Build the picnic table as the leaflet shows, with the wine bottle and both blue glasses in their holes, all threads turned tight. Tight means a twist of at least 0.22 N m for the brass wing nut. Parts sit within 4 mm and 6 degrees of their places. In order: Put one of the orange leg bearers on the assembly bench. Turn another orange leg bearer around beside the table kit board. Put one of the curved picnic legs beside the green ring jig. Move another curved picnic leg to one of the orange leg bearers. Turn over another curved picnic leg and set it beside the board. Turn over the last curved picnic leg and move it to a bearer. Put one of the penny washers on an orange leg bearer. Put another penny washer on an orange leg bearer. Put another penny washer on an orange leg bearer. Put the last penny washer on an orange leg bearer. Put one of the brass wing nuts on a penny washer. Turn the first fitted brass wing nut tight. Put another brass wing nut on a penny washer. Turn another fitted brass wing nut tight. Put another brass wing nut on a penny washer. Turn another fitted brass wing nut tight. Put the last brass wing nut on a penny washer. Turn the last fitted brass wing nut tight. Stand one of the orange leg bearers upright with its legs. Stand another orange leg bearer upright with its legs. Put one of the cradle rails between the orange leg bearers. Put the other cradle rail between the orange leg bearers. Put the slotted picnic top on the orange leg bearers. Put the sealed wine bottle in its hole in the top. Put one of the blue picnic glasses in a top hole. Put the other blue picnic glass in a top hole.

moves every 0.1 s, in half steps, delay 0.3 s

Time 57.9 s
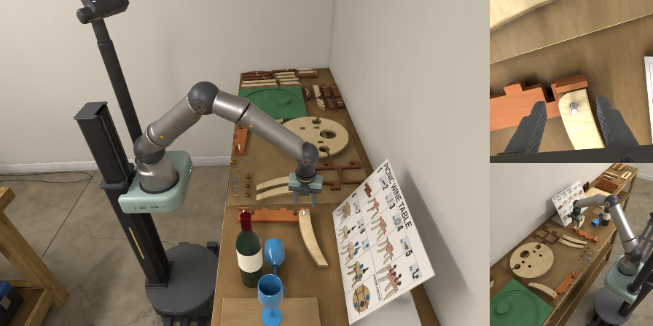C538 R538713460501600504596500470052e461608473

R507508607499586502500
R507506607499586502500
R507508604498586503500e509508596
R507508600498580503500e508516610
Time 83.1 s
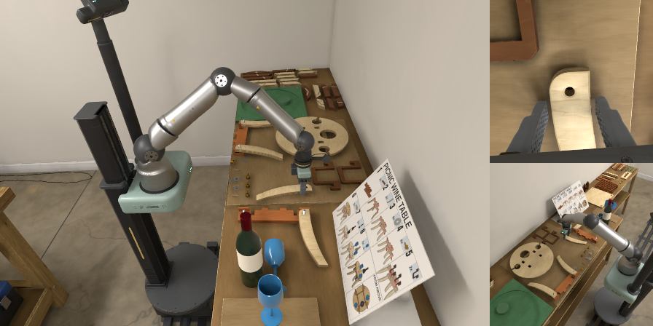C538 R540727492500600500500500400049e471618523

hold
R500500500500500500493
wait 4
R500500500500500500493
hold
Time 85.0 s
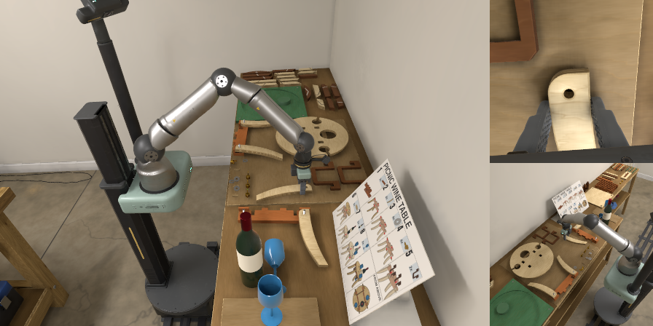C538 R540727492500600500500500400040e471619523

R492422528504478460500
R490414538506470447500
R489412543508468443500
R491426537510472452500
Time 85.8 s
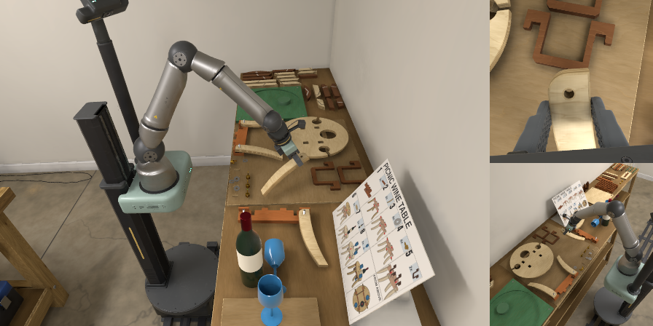C538 R537698501545589512526500403040e443589511

R497460527512480467500
R497460534517476463500
R499456542526472452500
R499460549533474445500
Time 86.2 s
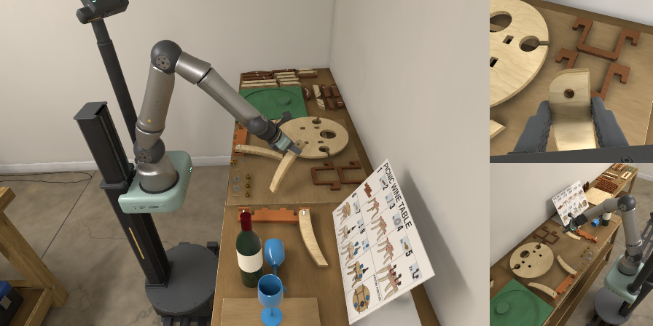C538 R536686508566569530542499409040e433583498

R499474549537478443500
R499494547537484443500e598556484
R501518539537492446500
R502530527533498457500
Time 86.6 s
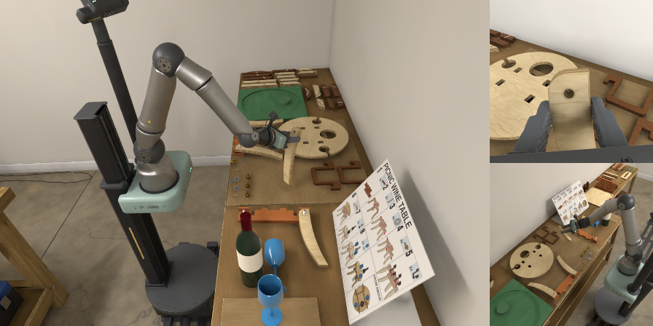C538 R535677518577534554558499419040e435584495

R501530513524500470500
R500520504514500483500
R501510503505500492500
hold
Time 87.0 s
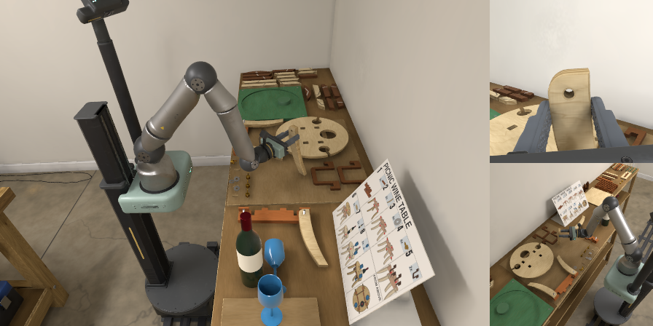C538 R536681525579490561561497421040e457599491

hold
R487506491500498504500
R472508480498498506500
R462512471496500507500
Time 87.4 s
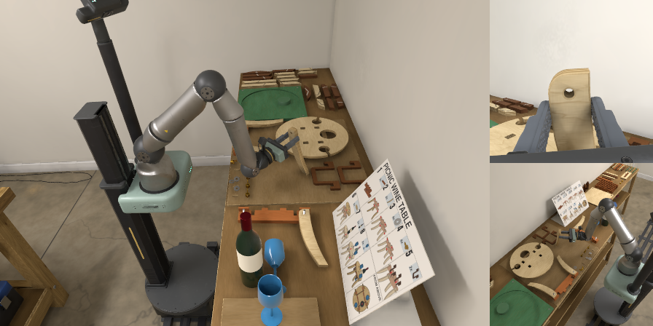C538 R536683525578482560561496421040e464606489

R455518466495500508500
R445528460494500510500
R438538453491500513500
R437548450490498515500
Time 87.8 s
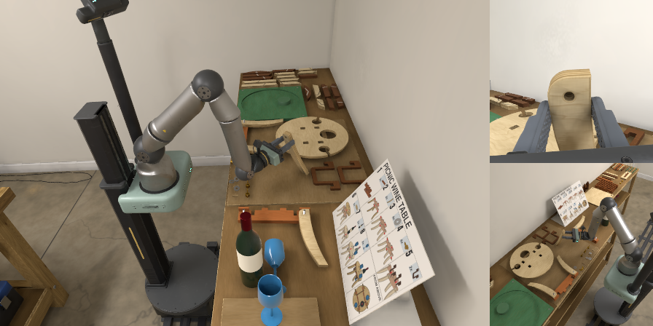C538 R529684520578486561561496421041e462605487

R439556451489498514500
R443568456488500516500
R448574462485500519500
R462572471482500524500e511514498
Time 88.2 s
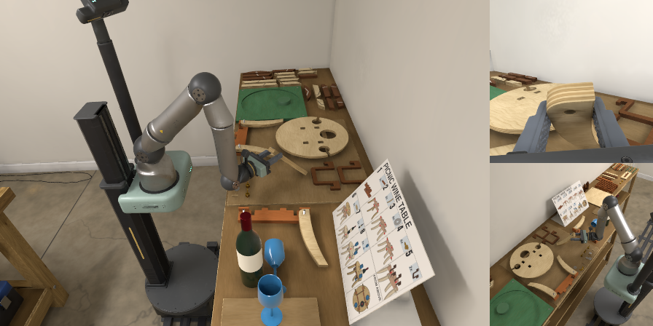C538 R517692511579495561561497421041e461605482

R474564478477500528500
R484554488476500530500
R491544492477500533500
R493540496477500533500
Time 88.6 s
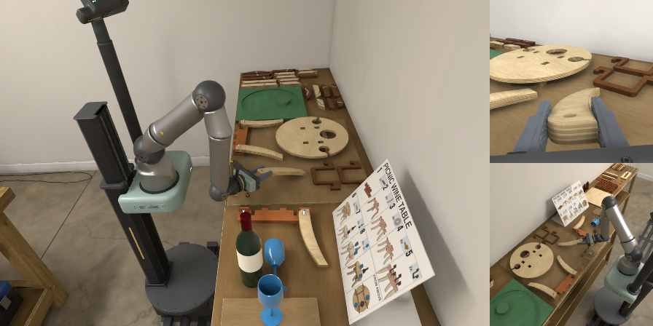C538 R506709502578517561562497421041e464609477

R495536497476500530500
R497534498476500530500
R498530499477500528500
R498518499486500517500
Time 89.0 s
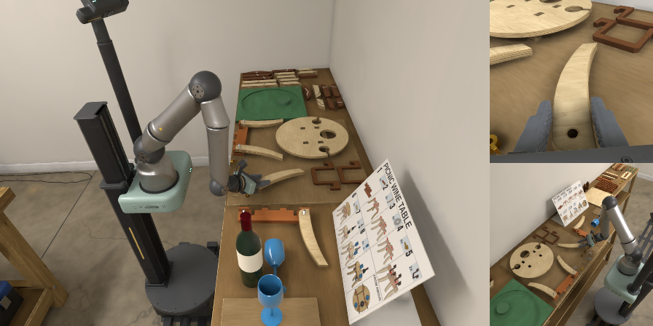C538 R504718500572541556563497422040e461604483

R501506498496500507500
hold
hold
R500500500500500500500
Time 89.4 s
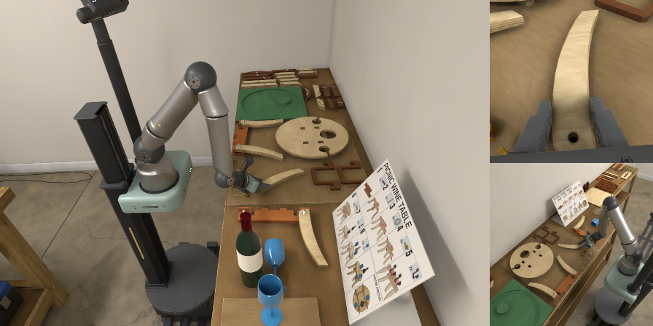C538 R503723500562562549563498422040e457599491

hold
hold
hold
R500500500500500500510
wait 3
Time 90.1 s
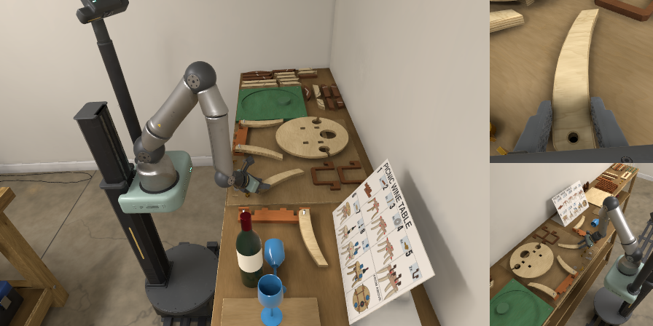C538 R503723500562562549563498423040e457599491

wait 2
R500476500
R500456500494496498500
R497466501474474493500
R497486501454452487500
R498494499444442483500
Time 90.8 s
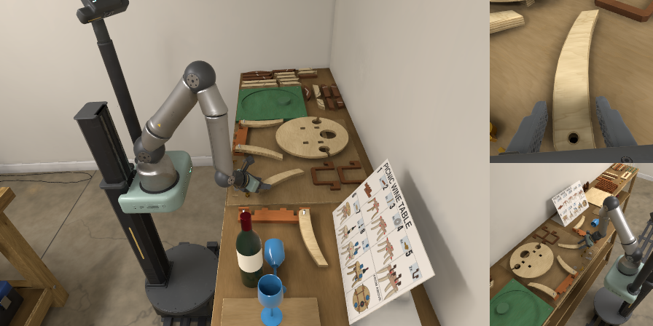C538 R503722500562562549563498423050e455598491

R495496497443442482500
R497496498443440482500
R498496496443438485500
R497500498447438487500
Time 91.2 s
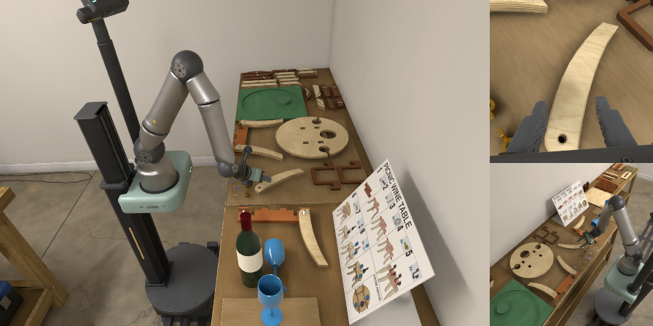C538 R502717500553571546582471450050e447591496

R497502498448434488500
R497502498452432490500
R497502498457430494500
R497504498459428497500
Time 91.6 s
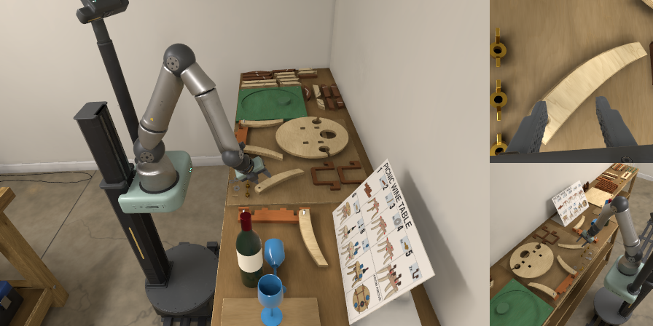C538 R502716499544583536587451508050e441587501

R497504498461426498500
R497502498464424501500e504504527
R495502497467424503500
R494502498471422505500
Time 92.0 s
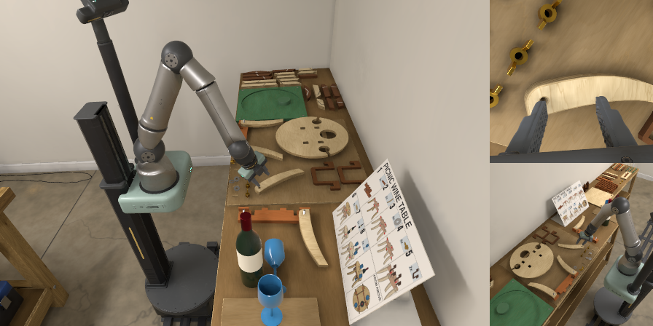C538 R501717499532591526562459567050e439586504

R495502497474420507500
R495502497477420509500
R495502497478420512500e514510526
R495502497478420512500
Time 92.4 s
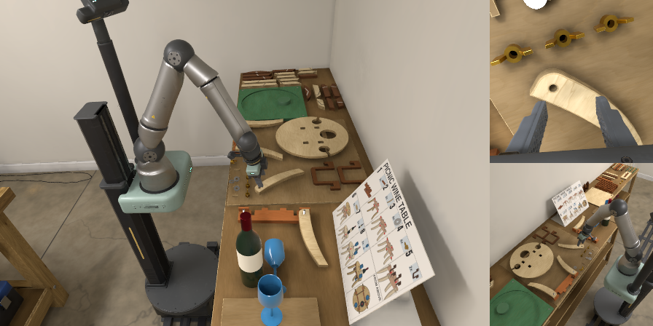C538 R500717498518597517512481598050e440587509

R498500496479426510500
R499500497487454506500
R500500500
hold
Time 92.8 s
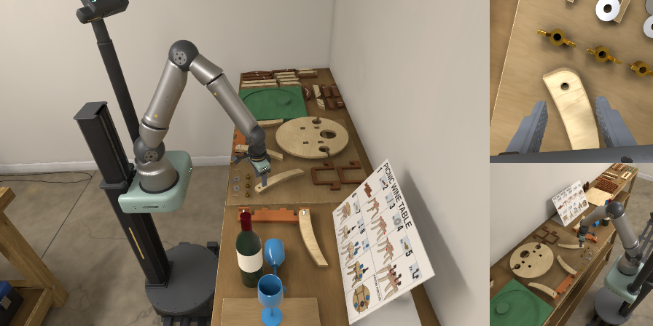C538 R499717497504600507459495591050e443589514

hold
R500524500
R503546499
R503546499
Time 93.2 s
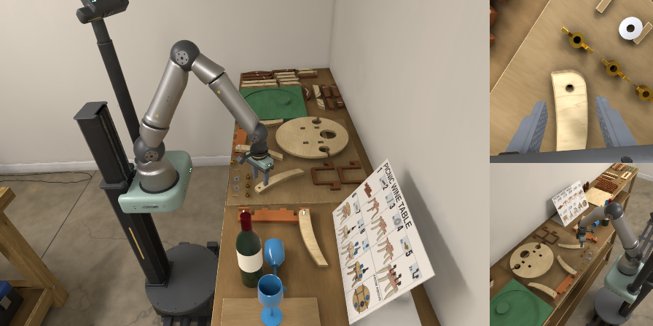C538 R499717497500600500435500576050e443590515

R500534500
R498524499
R500518500
R500510500
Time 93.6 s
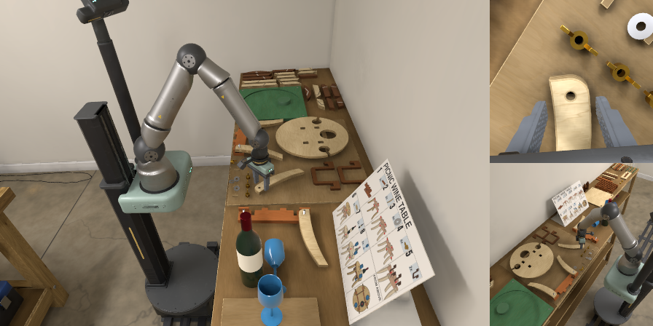C538 R499725497500600500436500577050e449593515

hold
hold
R500500500500498500460
R500500500500498500460
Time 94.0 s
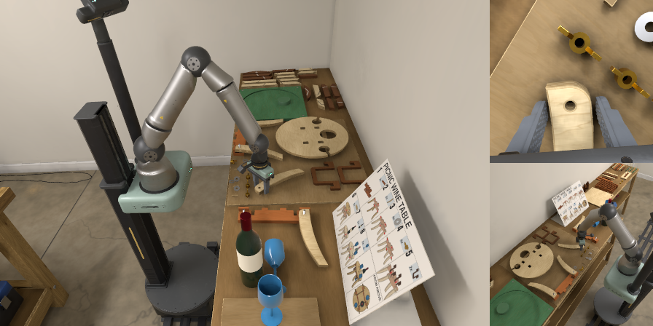C538 R499729497500600500436500577050e451595515

R500500500500500500460
hold
hold
hold
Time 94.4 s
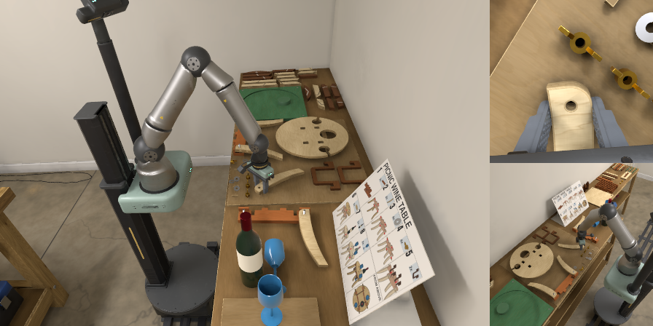C538 R499729497500600500435500576040e451595515

R500468500
R500436500
R500424500e446466506
R502426501e447470504
R502422501
R498416499
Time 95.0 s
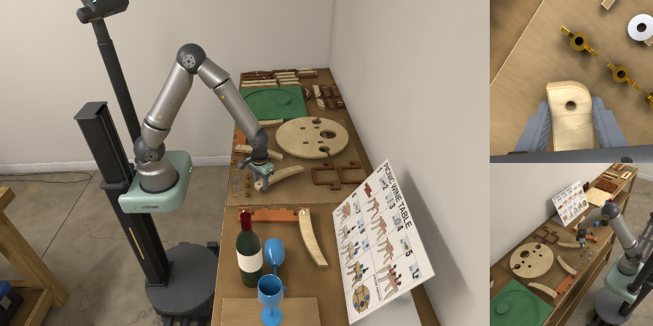C538 R499722497500600500435500576040e446592515

R500406500
R500398500
R500394500
R500394500
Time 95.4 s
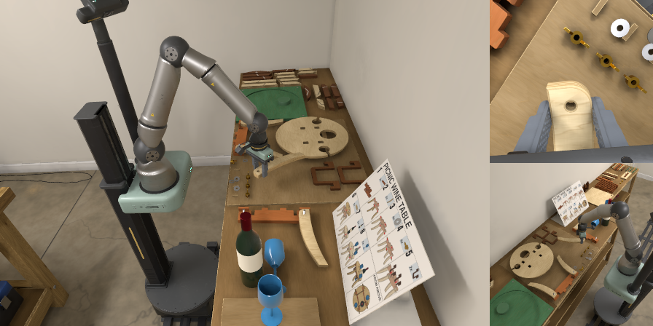C538 R499704497500600500435500576040e434585514

R500394500
R500392500
R502392501
R501394498500504500500
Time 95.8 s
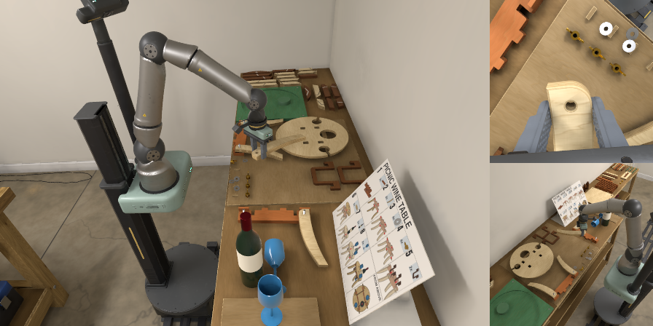C538 R499681497500600500435500576040e420579509

R496400488500518500500
R491410477502538501500
R483444463502562501500
R478478453502580501500
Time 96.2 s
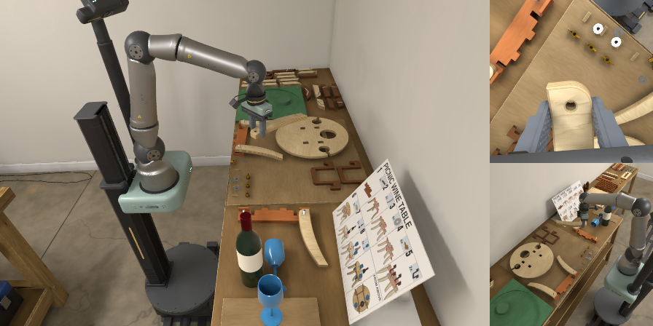C538 R499657497500600500436500577040e411577504

R476496449502586501500
R476500449502588501500
R476500449502588501500
R476500449501586503500
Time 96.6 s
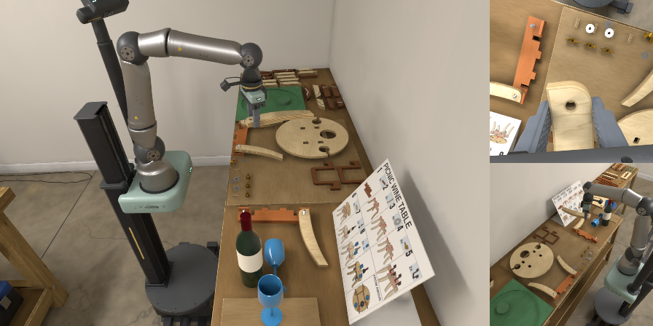C538 R496644489499600501475499597040e407576501

R478500450499586502500
R479498448500588500500
R477498447500588500500
R477500447502588501500
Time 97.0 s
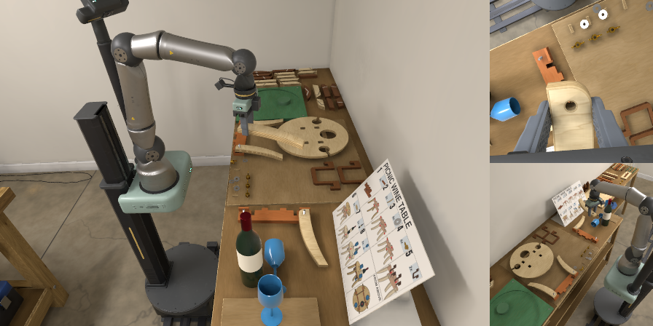C538 R490644478499600502542498591040e404576498

R476504449501588503500
R476514452499584502500
R483548460499568502500
R490582472500546500500
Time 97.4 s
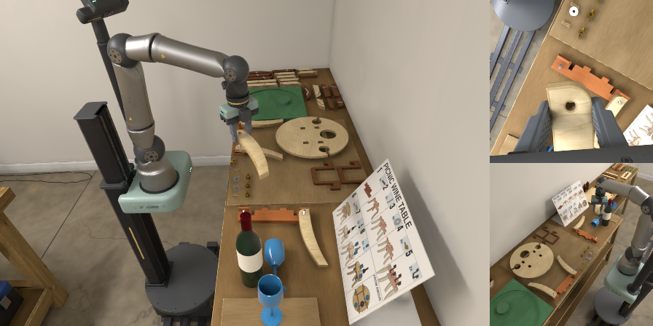C538 R486644467500600503585499552040e402576497

R496600488500522500500
R498604496
R498606499e553506517
R500606500
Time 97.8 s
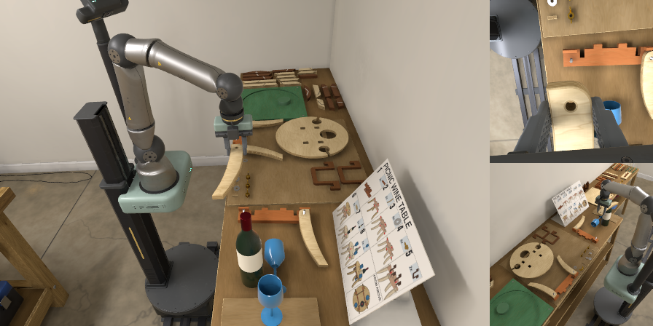C538 R482654457500600504600500494040e403576496

R501606503
R500606500
R501604498
R501604498
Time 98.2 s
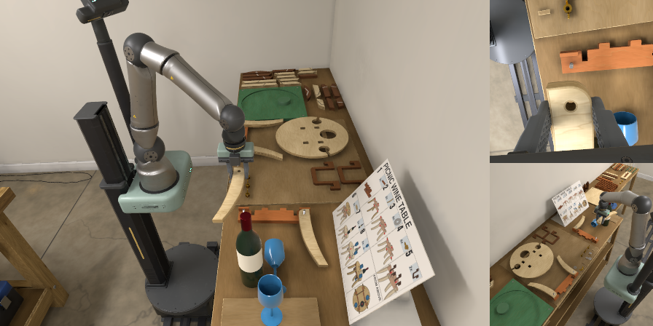C538 R481678457500600504600500492040e415577500

R500606500
R498598499
R498560499498502499500
hold
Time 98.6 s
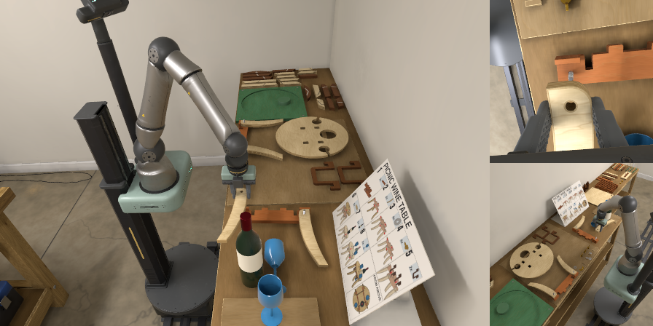C538 R481699457500600504600500492040e432583501

hold
hold
hold
hold
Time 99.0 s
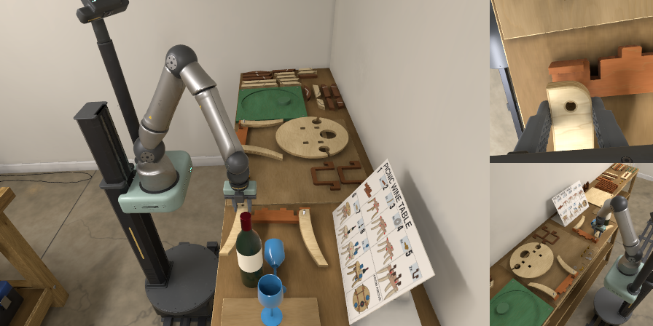C538 R481716457501600504600500491040e443588499

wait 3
R501502498499500502500
R501504498501500503500
R502506501
R500506500
R500506500
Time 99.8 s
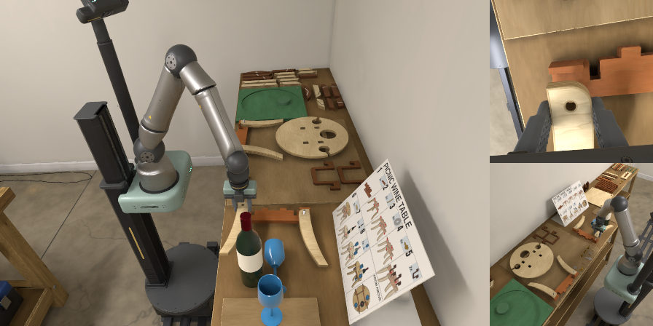C538 R481715457501600504600500491040e443588499

R500508500
R500508500
R500508500
R500510500
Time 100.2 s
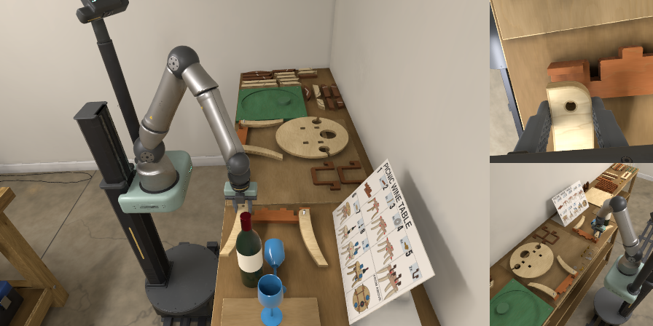C538 R481717457500600504600501491040e444589499

R500510500
R500510500
R500510500
R500510500
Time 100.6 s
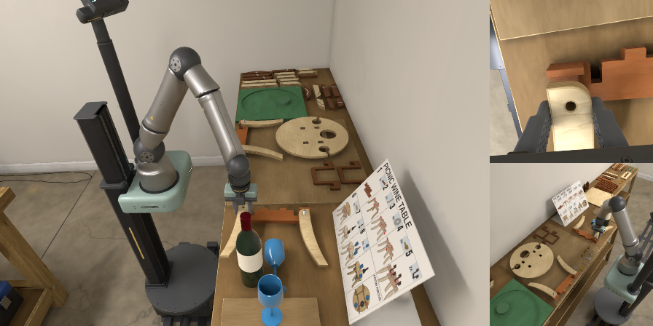C538 R481719457500600504600501491040e446590498

R500510500
R500510500
R500510500
R500510500
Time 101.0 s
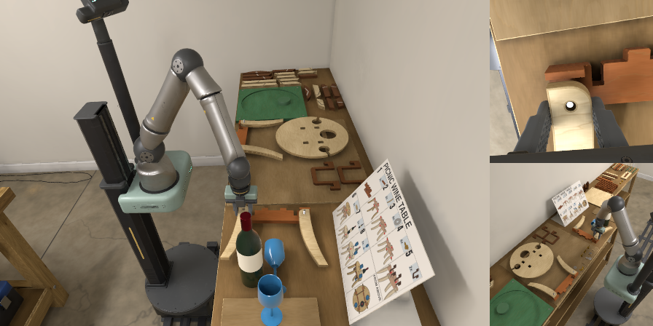C538 R481721457500600504600501491040e447591498

R500508500
R500508500
R500510500
R500508500502502501500
